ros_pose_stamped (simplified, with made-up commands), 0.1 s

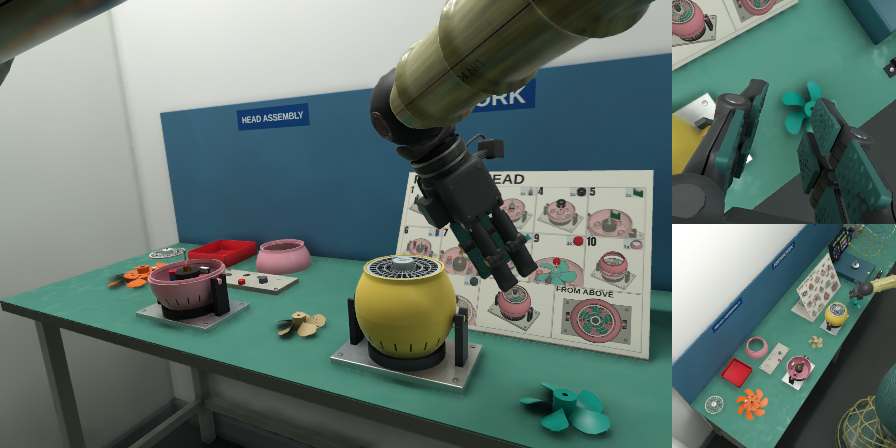R 636 -494 187, 36 -37 -86, -73 -68 -1, 37. Base. Camera 84 -605 366, 82 53 -21, 53 -85 -7
pose: {position: {x: 0.6356, y: -0.4940, z: 0.1874}, orientation: {x: 0.884, y: -0.386, z: 0.246, w: 0.100}}
gripper: {position: 0.0367}
base: {forward: 0.0000, left: 0.0000, turn_left: 0.000}

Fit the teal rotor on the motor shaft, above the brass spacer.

pose: {position: {x: 0.6347, y: -0.5380, z: 0.1561}, orientation: {x: 0.861, y: -0.435, z: 0.239, w: 0.116}}
